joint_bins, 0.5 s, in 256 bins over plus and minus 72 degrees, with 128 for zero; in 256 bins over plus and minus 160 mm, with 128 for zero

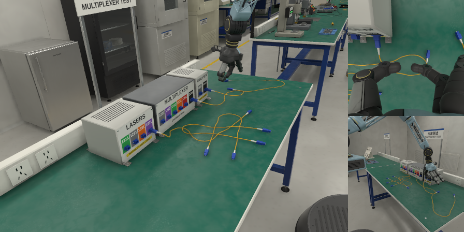R joints 11 53 -20 100 40 23 48, 713 -327 103, 16 -10 -98, -29 -96 4, 23, tips 0 -24 158, 30 125 156, 0 22 160, -30 125 156. Torso joints 610. Camera 515 1005 585, 31 -83 -46, -95 -32 -7

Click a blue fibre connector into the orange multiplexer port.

139 141 125 114 125 139 127 38 128 128 128 128 127 128 128 128 128 128 128 128 128
